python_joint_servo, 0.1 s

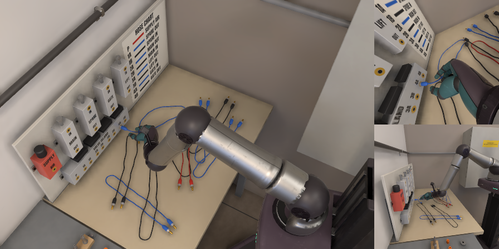R joints 10 69 -4 86 57 -44 62, 672 -263 73, 87 -22 -43, -32 -93 -19, 13, tips 15 27 124, 15 67 125, 6 43 74, -10 40 65, -21 39 59. Torso joints 792. Base. Camera 244 507 1280, 16 -57 -80, -96 -27 0
arm.servo_j([0.182, 1.212, -0.068, 1.501, 0.995, -0.766, 1.087])
arm.gripper.move(0.013)
arm.move_thumb(0.015, 0.027, 0.124)
arm.move_index(0.015, 0.067, 0.125)
arm.move_middle(0.006, 0.043, 0.074)
arm.move_ring(-0.010, 0.040, 0.065)
arm.move_little(-0.021, 0.039, 0.059)
torso.move(0.792)
base.move(0.000, 0.000, 0.000)

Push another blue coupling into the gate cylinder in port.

arm.servo_j([0.198, 1.088, -0.106, 1.626, 0.977, -0.627, 0.929])
arm.gripper.move(0.012)
arm.move_thumb(0.015, 0.028, 0.124)
arm.move_index(0.014, 0.066, 0.125)
arm.move_middle(0.006, 0.043, 0.075)
arm.move_ring(-0.010, 0.040, 0.066)
